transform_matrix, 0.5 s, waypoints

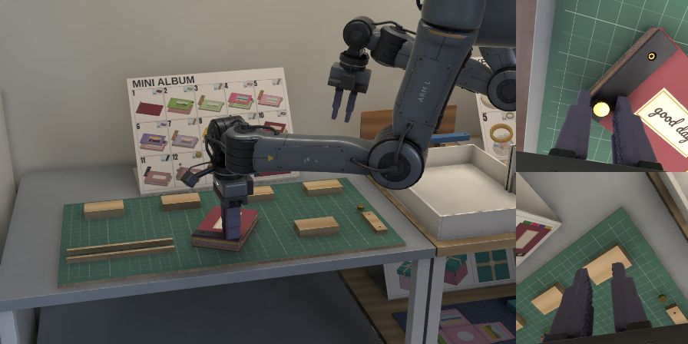R 278 -262 191, 17 0 -99, -99 0 -17, 22. L 450 142 53, 0 0 -100, 51 -86 0, 24. Base. Camera 80 1380 702, 23 -90 -37, -97 -24 -1
right matrix: -0.004 -0.985 0.172 0.278 -1.000 0.005 0.001 -0.262 -0.002 -0.172 -0.985 0.191; gripper: 0.022
left matrix: 0.859 0.512 -0.005 0.450 0.512 -0.859 -0.002 0.142 -0.005 -0.001 -1.000 0.053; gripper: 0.024
base: 0.000 0.000 0.000

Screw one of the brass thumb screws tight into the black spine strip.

left matrix: -0.137 0.991 0.000 0.449 0.991 0.137 0.000 0.142 0.000 0.000 -1.000 0.055
